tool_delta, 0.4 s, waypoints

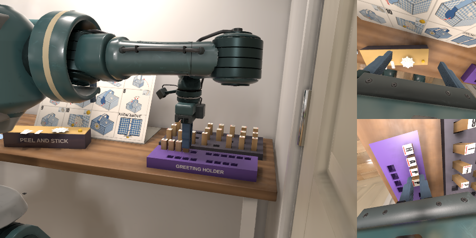R 33 296 844, 0 100 1, 25 -1 97, 15. L -321 205 988, 0 100 -1, 97 0 -24, 110. Base. Camera 353, 1 26 97, 100 -3 0

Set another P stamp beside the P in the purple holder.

R500499505501500500513 L500500500
